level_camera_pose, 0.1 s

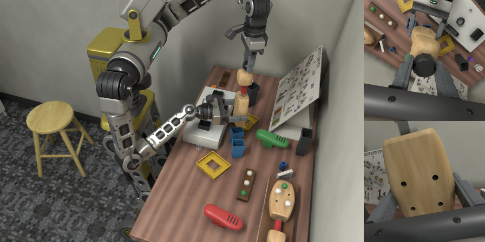R 230 832 907, 100 0 6, 6 -1 -100, 83. L 225 622 908, 0 100 0, -10 0 99, 35. Base. Camera 1037, 0 70 71, 100 1 0
R557708477600500506506499400083 L556656477500600500490500599035 B500500500

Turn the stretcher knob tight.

R557708477600500506506499400073 L556656477499600500536501593025
